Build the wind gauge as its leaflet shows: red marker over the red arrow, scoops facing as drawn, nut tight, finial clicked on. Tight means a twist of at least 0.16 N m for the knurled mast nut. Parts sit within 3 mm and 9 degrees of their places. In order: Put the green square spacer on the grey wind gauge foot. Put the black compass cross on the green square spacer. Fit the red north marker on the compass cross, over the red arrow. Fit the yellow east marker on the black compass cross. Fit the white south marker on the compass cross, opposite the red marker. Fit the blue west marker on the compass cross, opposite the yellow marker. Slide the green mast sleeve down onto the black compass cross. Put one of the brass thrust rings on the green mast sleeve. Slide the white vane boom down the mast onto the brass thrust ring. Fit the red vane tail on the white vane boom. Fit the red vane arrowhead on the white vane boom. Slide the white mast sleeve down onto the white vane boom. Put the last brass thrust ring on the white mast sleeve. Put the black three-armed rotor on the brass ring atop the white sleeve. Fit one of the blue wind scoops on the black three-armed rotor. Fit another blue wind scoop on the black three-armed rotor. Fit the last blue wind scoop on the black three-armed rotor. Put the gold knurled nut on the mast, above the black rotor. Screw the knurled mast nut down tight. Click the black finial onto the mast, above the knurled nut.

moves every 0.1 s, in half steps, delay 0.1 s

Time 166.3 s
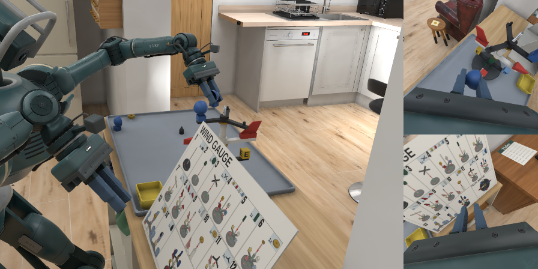C524 R467600398566574487481500402016e386588352 L515600543550573454431501427021e422580605

L534446414
L535456408500498497500
L535466405
L539480400499498498500
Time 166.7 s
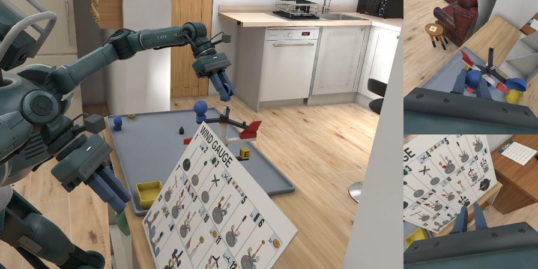C524 R467600398566574487481500402016e386589352 L522590523551573455432501426021e433571591

L540494402500498500500
L536506407
L529514417499498498500
L523516439
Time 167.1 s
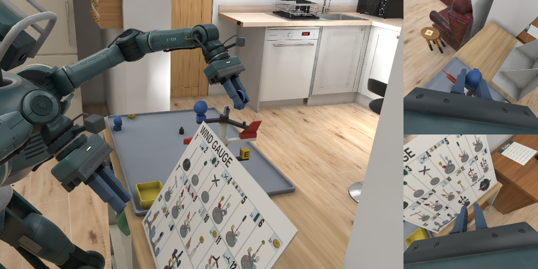C524 R467600398566574487480500402016e386588352 L530589502551573455433501426021e443568573

L516510461
L507506483
hold
hold
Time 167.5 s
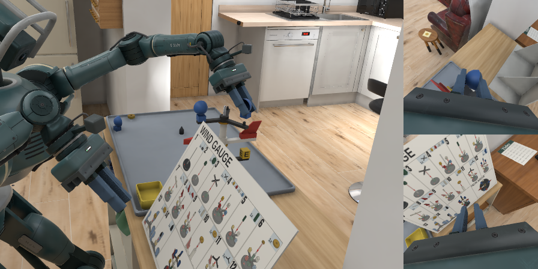C524 R467600398566574487481500402016e386589352 L533591494552573455434501425021e447568565

L500500500
hold
L498506501498500501500
L497514502497500502500
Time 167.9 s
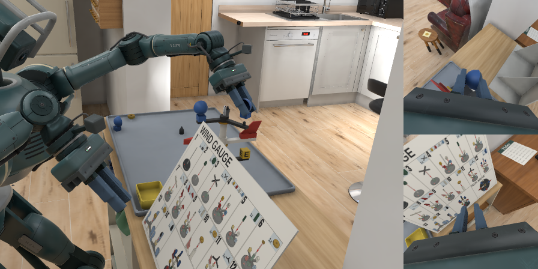C524 R467600398566574487481500402016e386589352 L533591494552573455434501425021e447568565

L498518501497502502500e499504508
L500516500
L500516500
L500518500
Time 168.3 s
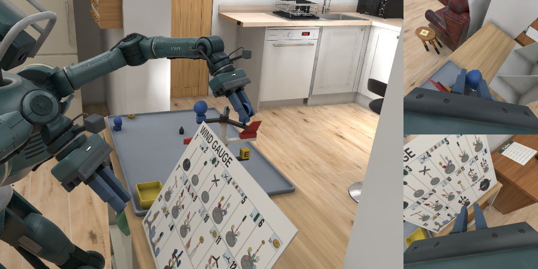C524 R467600398566574487481500402016e386588352 L533595495550573453433499426021e447569566

hold
hold
hold
hold
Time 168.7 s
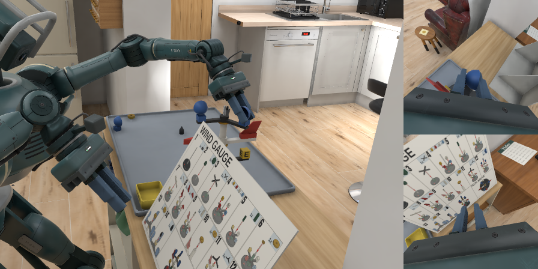C524 R467600398566574487481500402016e386589352 L533597495550573453433499426021e447570567

L500500500500500500513
hold
hold
hold
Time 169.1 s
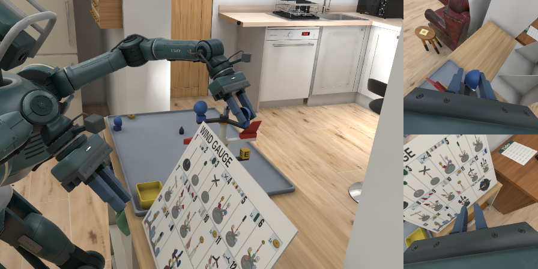C524 R467600398566574487481500402016e386589352 L533596495551573453433499426034e447570567

L497500502
L487494512
L474486526
L455478540
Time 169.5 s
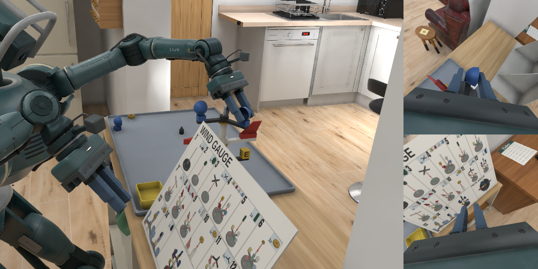C524 R467600398566574487481500402016e386589352 L531596496551573453433499426034e446570568

L442474552
L435474560
L434478563498498501500
L433488571498490501500
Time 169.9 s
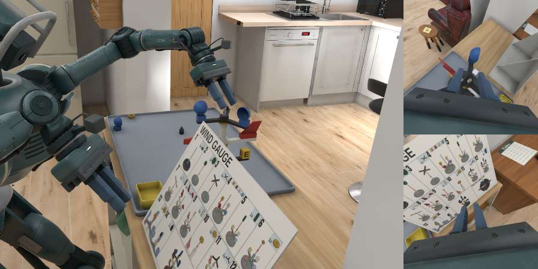C524 R467600398566574487481500402016e386589352 L518590508551572453433499426034e438567582

L432498577501480502500
L434508580501470502500e428496565
L435514584501464502500
L433518588501460502500
